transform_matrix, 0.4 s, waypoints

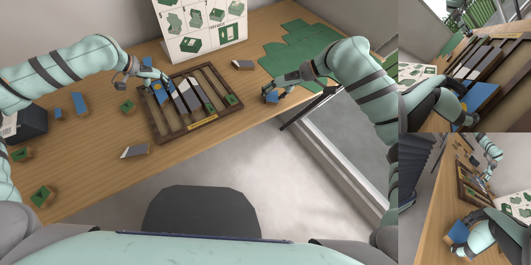R 543 -262 820, 0 0 -100, 14 99 0, 41, tips 13 14 104, 20 67 105, 6 67 105. L 549 183 836, 0 0 -100, -49 87 0, 45, tips 13 -10 105, 19 -68 105, 5 -68 105. Base. Camera 191 4 1240, 41 3 -91, 5 -100 -1
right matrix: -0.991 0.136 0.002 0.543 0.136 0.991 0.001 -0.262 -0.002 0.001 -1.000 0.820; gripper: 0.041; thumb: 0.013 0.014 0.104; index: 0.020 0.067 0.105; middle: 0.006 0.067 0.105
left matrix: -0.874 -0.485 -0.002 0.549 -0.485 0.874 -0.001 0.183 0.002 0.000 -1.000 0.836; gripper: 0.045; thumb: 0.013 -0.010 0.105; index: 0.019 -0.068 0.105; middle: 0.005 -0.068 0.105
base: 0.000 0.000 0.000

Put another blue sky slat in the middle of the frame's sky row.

right matrix: -0.991 0.135 0.002 0.544 0.135 0.991 0.000 -0.262 -0.001 0.001 -1.000 0.837; gripper: 0.026; thumb: 0.014 0.030 0.101; index: 0.020 0.059 0.104; middle: 0.005 0.057 0.103
left matrix: -0.875 -0.485 -0.003 0.550 -0.485 0.875 0.000 0.182 0.003 0.002 -1.000 0.838; gripper: 0.047; index: 0.019 -0.069 0.105; middle: 0.006 -0.073 0.105
